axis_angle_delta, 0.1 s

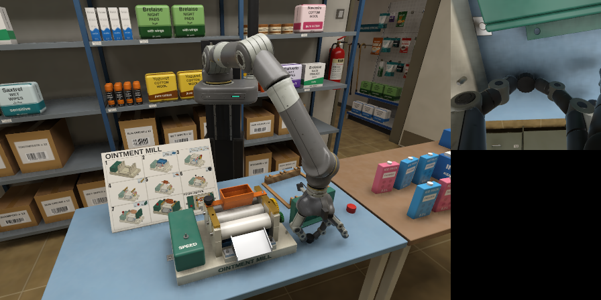R 579 380 31, 0 1 -100, -33 95 1, 24, tips 0 -24 175, 30 111 168, 0 23 177, -30 111 167. Base. Camera 1247 193 664, -89 -13 -43, -13 99 -3

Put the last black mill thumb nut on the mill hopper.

position: 0.0 0.0 0.4; gripper: 0.9; thumb: 0.0 1.1 -0.4; index: 0.0 -0.8 0.5; middle: 0.0 -1.6 -0.5; ring: 0.0 -0.8 0.5
base: 0.0 0.0 0.0
